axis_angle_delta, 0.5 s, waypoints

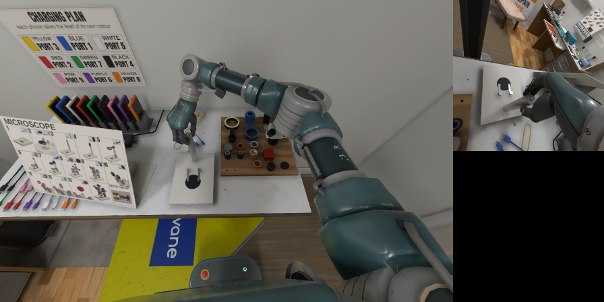R 522 81 173, 0 0 -100, -77 64 0, 22, tips 15 28 124, 24 64 125, 7 64 125, -10 40 66, -22 39 59. Base. Head -6 55. Camera 120 -14 638, 58 -6 -81, -10 -99 0

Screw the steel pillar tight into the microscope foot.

position: 0.1 0.0 -0.1; rotation: 0.00 -0.01 -1.00 48.3; gripper: 0.2; thumb: 0.2 2.0 -0.6; index: -0.1 -1.0 -0.3; middle: -0.1 -0.8 -0.3; ring: 0.0 0.0 -0.3; little: 0.0 0.0 -0.3
base: 0.0 0.0 0.0
